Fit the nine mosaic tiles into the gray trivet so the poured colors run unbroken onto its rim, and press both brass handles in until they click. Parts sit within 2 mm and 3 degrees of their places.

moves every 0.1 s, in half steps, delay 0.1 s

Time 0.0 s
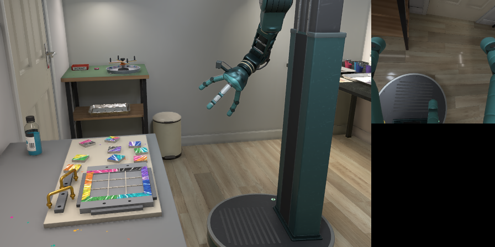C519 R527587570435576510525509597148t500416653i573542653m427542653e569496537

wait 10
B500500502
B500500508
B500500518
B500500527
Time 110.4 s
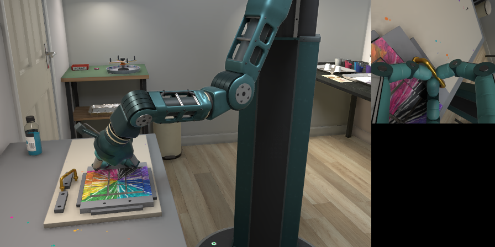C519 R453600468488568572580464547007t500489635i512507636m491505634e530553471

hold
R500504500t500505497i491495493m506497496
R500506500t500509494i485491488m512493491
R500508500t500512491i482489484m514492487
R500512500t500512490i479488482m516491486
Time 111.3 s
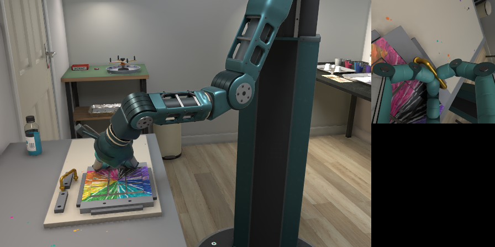C519 R453601468488568573581464547002t500493632i512507635m494504632e529553471

hold
hold
hold
R502512496
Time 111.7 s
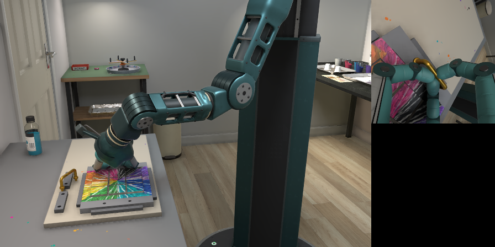C519 R453601469487568572581465547002t500493632i512507635m494504632e529553471

R502506498
R500500498
R500494498
hold
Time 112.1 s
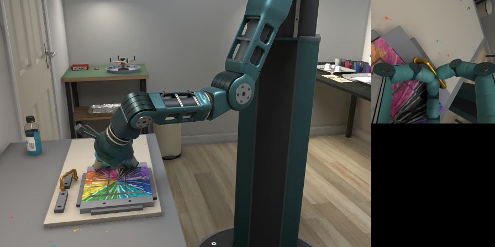C519 R453601469488568572580464547002t500493633i512507635m494504633e530553471

Rm518490482
hold
hold
R500498500
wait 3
Rt500511490i477487480m516491483
Rt500504495i485492488m508495491
R500496500t500493502i499499498m496502500
Rt500487503i506503501m489506503
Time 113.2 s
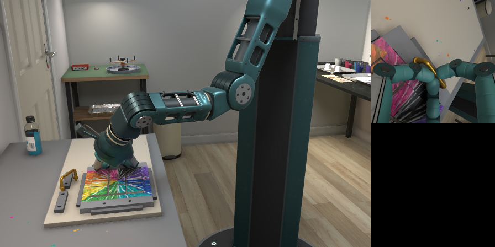C519 R453601469488568572580464547004t500491633i512507635m493504633e530553471

Rt500486504i506504501m488507504
R502498500t500488504i506504502m488507504
Rt500496501i503502501m493504502
Rt500501500i501500500m499501500
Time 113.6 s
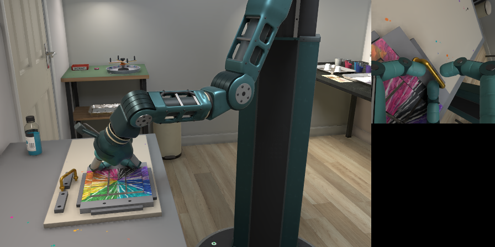C519 R453600469488568572580464547027t500478637i518511637m481511637e530553471

Rm502499500
hold
R502500498
R502496496
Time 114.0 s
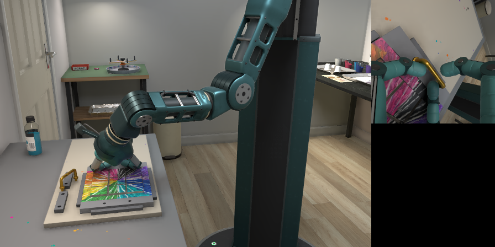C519 R453600468488568572580464547024t500480637i518510636m482510637e530553471

R500494494
R501490490
R501490488
hold
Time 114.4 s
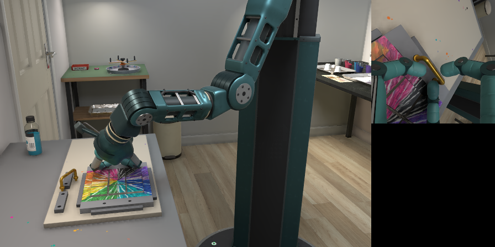C519 R453599467488568572580464547024t500480637i518510636m482510637e529553470

hold
hold
R503492492
R503484484
R499474482504492496500
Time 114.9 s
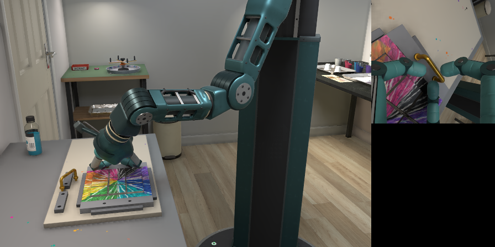C519 R454597465488568572580464547024t500480637i518510636m482510637e529553469

R495470482509482489500
R491472483516468479500
R487478485520456474500
R485484487522450472500
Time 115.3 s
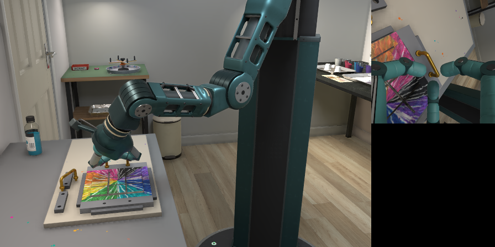C519 R452591462482563575566451557024t500480637i518510636m482510637e528551467

R485488487523450470500
R487492487523450470500
R485494487523450470500
R485494489523450470500
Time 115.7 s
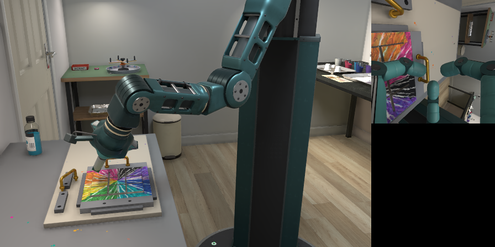C519 R449589459466556576529430565024t500480637i518510636m482510637e526550465

R485494489523452470500
R485496489523450470500
R485496487523450470500
R485498487523450470500
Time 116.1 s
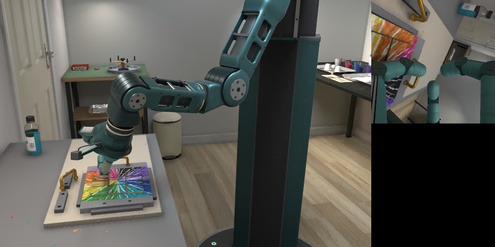C519 R445588456451553569489417555024t500480637i518510636m482510637e524549464

R485498489523450470500
R485500489523450470500
R485500489523450470500
R485500489523450470500
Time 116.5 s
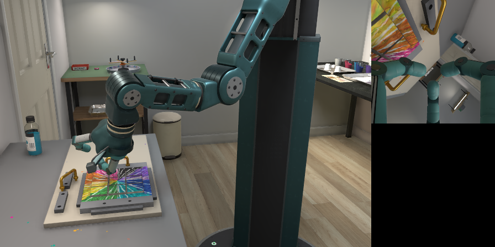C519 R442588453439555558453417530024t500480637i518510636m482510637e522547463

R483500487523450470500
R483502489523450470500
R483504489523452470500
R483506489525450470500
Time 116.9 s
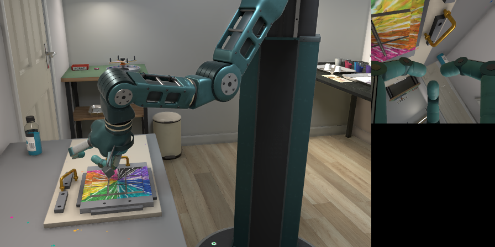C519 R438588450433561543431428494024t500480637i518510636m482510637e518544461

R483506487523450470500
R485508487523450470500
R483510489523450470500
R483516489522452472500
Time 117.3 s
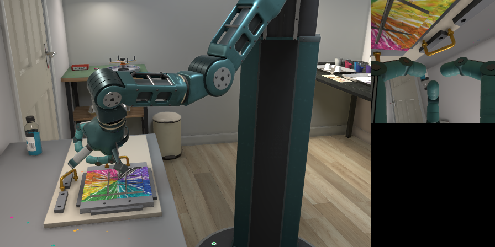C519 R434590447434570529426449456024t500480637i518510636m482510637e513540459

R483520489518458475500
R485526493513472483500
R488528499507484491500
R494518502
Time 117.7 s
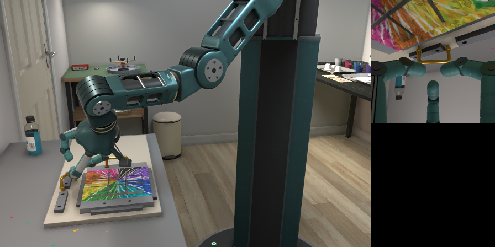C519 R431595445439577522434467432024t500480637i518510636m482510637e508534456

R498504502500498498500
hold
R500500500
hold
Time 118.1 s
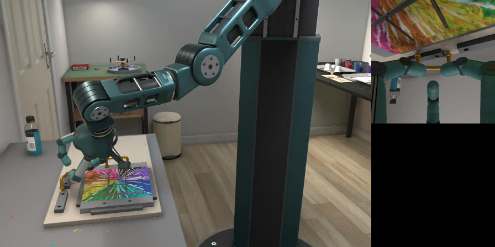C519 R430597445440577521435468431024t500480637i518510636m482510637e508534456

hold
R494508502
R488516503500502502500
R486518505
R488516505
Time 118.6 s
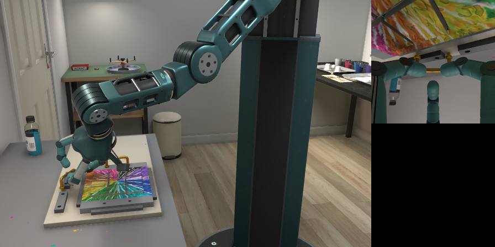C519 R429599446440577521435468431024t500480637i518510636m482510637e505531455

R492510503
R496508502
hold
hold
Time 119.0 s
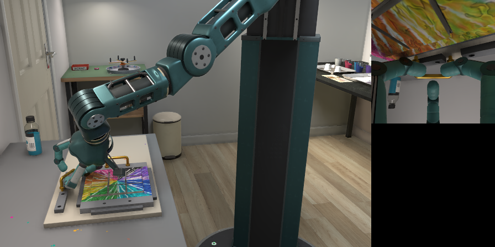C519 R427601447440577521435468431024t500480637i518510636m482510637e502527455

R500500500
hold
Rt500502500i498499500m503498500
R498500500t500505500i496498500m505497500
hold
Rt500504500i496498500m505497499
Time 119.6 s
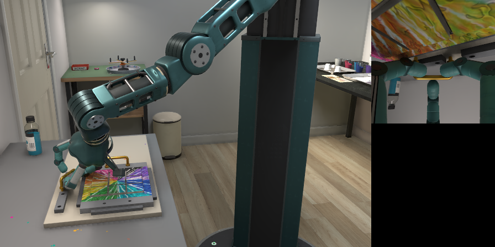C519 R427601447440577521435468431018t500483637i516509636m485508637e502527454

Rt500504500i496498500
R500500500t500499500i499500500m501499500
Rt500502498i497498497m504498497
Rt500504496i493496495m508495494
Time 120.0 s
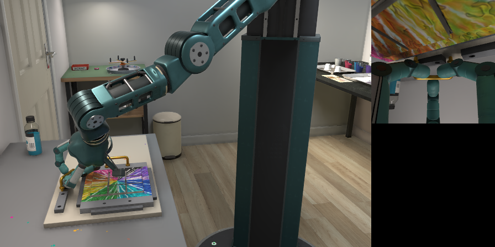C519 R427601447440577521435468431013t500485637i513508637m488507637e502527454

Ri494496495m507496494
R500500500t500505497i494496496m507496495
hold
R500498500m508496496
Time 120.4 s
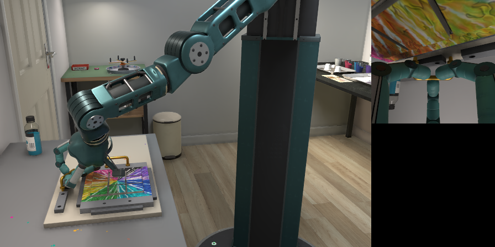C519 R427602447440577521435468431009t500487635i511506635m489506635e502527454

R500490500i494497497
R500482500m508495495
R502474500i494497496
R504472498500494500500t500504498
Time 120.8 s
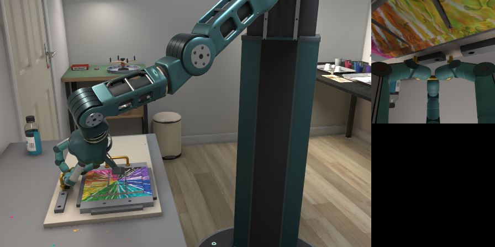C519 R426599447440577521435468431008t500488635i510506635m489506636e504530456

R513474491500478500500
R523482486502462500500t500504497i494496495m509495493
R532488483502450502500
R536490479500442502500i494497496m509495494
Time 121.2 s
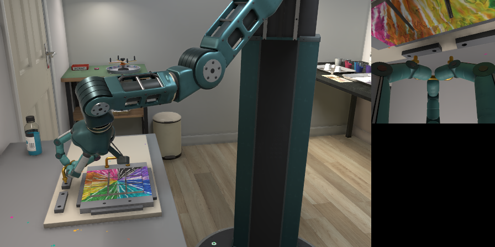C519 R430594444437577509450468420007t500488635i510506634m489506636e515542461

R536492479500438502500t500503498
R536492477500438502500
R534494477500438502500
R534496477500438502500m508495494
